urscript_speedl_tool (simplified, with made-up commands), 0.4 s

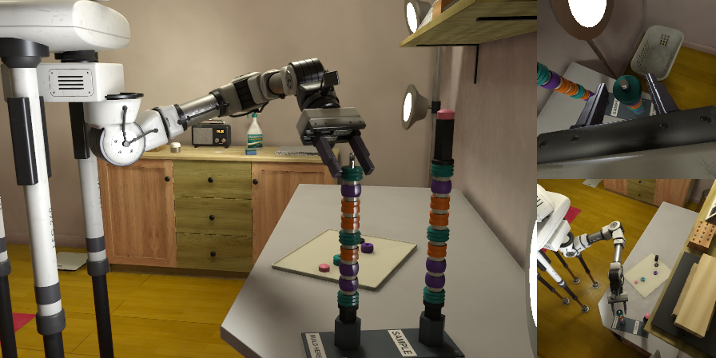R 140 165 854, 31 67 -67, -91 -1 -42, 55. Base. Camera 499, 0 21 98, 100 1 0

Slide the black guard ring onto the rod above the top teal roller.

speedl(in_tool([-0.075, -0.007, -0.103, 0.02, 0.00, -0.01]), a=5)
rq_move(151)
set_base([0.000, 0.000, 0.000])
